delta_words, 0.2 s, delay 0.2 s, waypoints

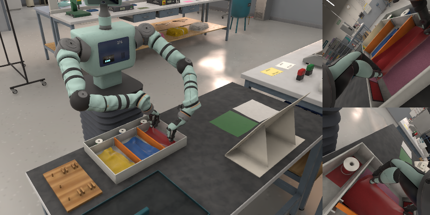R -49 808 1215, -10 99 -7, 77 12 63, 0, tips 13 35 106, 18 47 106, 3 44 107. L 47 807 1093, -10 99 -8, 77 12 63, 0, tips 12 -34 106, 14 -45 106, 4 -41 105. Base. Camera 856, 0 50 87, 100 0 0

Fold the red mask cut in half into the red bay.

R right 2 down 4 away 2 tipright 1t502525490i499487494m501490495 L right 2 down 6 away 1 tipleft 1t503476490i502515493m500506497 B500499500
